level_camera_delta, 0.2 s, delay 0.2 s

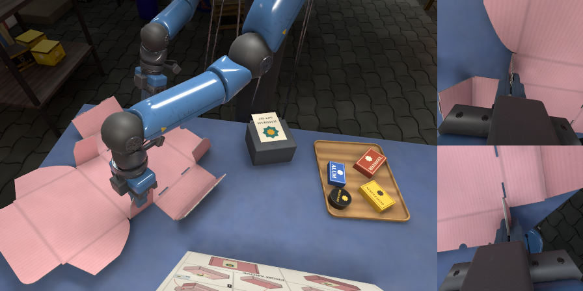R -221 584 633, -22 93 -30, -76 3 65, 7. L -183 574 301, -8 99 -7, -77 -2 64, 7. Base. Camera 638, 1 77 63, 100 -2 0

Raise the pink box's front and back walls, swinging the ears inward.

R483494480537500468493 L512493519469500521493 B500500500
